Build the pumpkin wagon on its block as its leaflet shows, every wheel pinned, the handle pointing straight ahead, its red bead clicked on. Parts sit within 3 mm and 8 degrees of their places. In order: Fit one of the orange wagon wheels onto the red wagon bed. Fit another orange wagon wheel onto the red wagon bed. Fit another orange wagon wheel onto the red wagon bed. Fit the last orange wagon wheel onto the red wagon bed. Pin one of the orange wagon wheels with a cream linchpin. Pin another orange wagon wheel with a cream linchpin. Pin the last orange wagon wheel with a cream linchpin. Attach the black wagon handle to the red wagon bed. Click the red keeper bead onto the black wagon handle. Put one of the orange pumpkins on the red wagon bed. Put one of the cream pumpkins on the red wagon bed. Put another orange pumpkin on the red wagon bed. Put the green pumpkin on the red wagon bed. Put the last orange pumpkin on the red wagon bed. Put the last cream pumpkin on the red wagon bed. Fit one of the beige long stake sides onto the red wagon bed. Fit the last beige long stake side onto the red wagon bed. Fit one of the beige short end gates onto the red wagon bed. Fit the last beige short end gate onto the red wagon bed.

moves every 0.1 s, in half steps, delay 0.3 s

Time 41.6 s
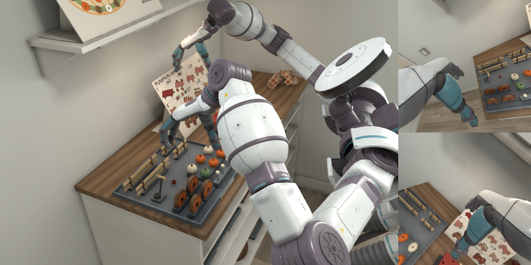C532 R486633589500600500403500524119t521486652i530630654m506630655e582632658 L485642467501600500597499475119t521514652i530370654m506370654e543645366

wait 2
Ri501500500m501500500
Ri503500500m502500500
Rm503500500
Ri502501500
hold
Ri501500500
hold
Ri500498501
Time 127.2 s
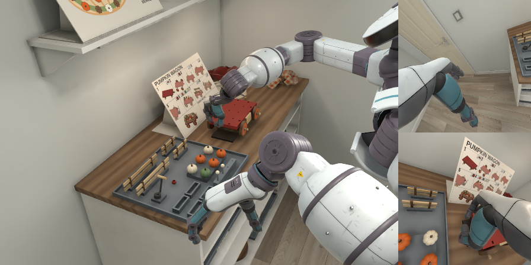C532 R504693576499600498447501585009t524537633i526579635m509554592e610630626 L505657396500600500600500508119t521514652i530370654m506370654e600631309

R511504418500462500500
R511506418500462500500
R510506420500464500500e484500492
R510506420500462500500
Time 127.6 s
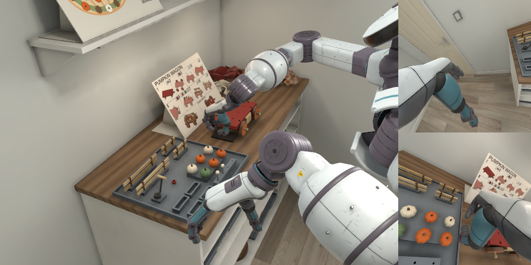C532 R506694559499600499425500567009t524537633i526579635m509554592e608629625 L505657397500600500600500508119t521514652i530370654m506370654e600631309

R510506420500462500500
R511510420500464500500
R510512422500470500500e476506485
R509514426499476502500e472506481
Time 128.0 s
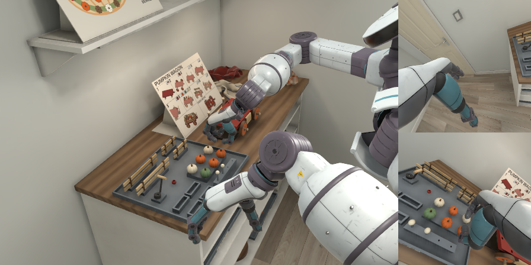C532 R509695542500600500410500544009t524537633i526579635m509554592e604630623 L505657396500600500600500508119t521514652i530370654m506370654e600631309

R507516443497486501500e474510480
R506518462498494499500
R503510481
R501504494
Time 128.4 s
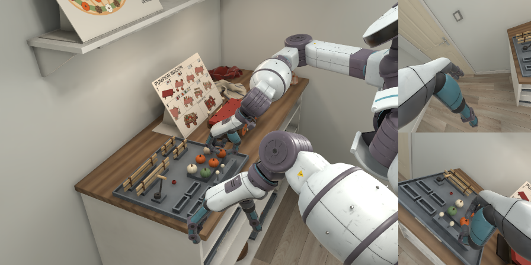C532 R511698526499600500403499524009t524537633i526579635m509554592e598631619 L505657396500600500600500508119t521514652i530370654m506370654e600631309

hold
hold
R494516495
R488532489t500501500i500498500
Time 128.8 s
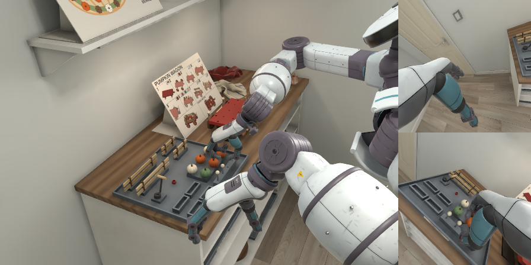C532 R511700522500600500403500523009t524537633i526579635m509554592e596633617 L505657396500600500600500508119t521514652i530370654m506370654e600631309

R489542490t500504500i501495500
R495536497e495516493
R500522500t500504500i501495500
Rt500503500i500495500
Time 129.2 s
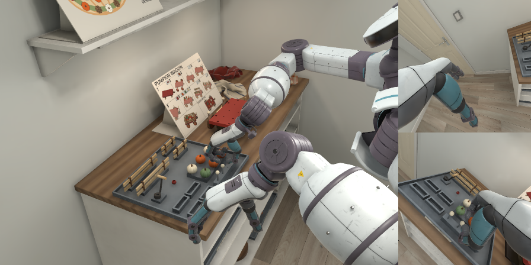C532 R510704521500600500403500523008t524538633i526578635m509554592e594635616 L505657396500600500600500508119t521514652i530370654m506370654e600631309

Ri500495500
Rt500499499i500499499
Rt500502498i500498498m500500498
Rt501504497i501497497m500499496
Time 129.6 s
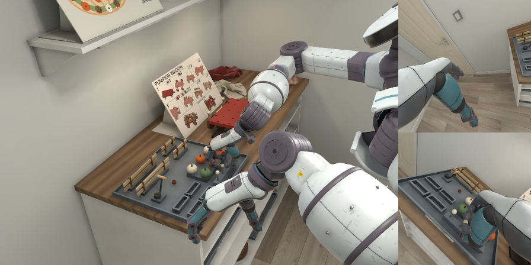C532 R510707521500600500403500523001t524541634i527572636m509554592e594638615 L505657397500600500600500508119t521514652i530370654m506370654e600631309

hold
Rt501505498i501495498m500500496
R500498500t500505499m500500496
R500484500m500500496
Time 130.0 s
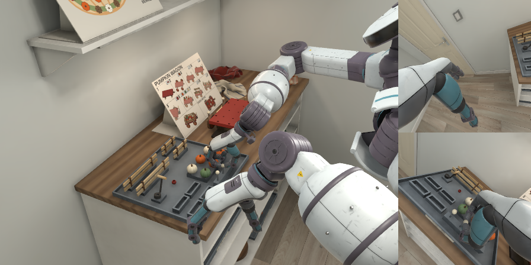C532 R510708521500600500403500523001t524542632i527571634m509553589e594638615 L505657396500600500600500508119t521514652i530370654m506370654e600631309

R500464500m500500496
R500444500t501505498m500500496
R503434504e500458504
R507438517m500501497e513456514
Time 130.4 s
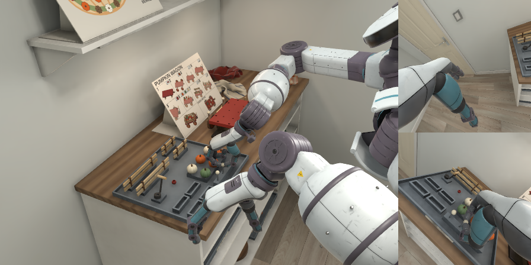C532 R510705521500600500403500523000t524542633i527571635m509553585e594637615 L505657396500600500600500508119t521514652i530370654m506370654e600631309

R516450535500498500500
R527464561500492500500
R539474583500484500500m500501499e595478560
R543480596500478500500e614480563
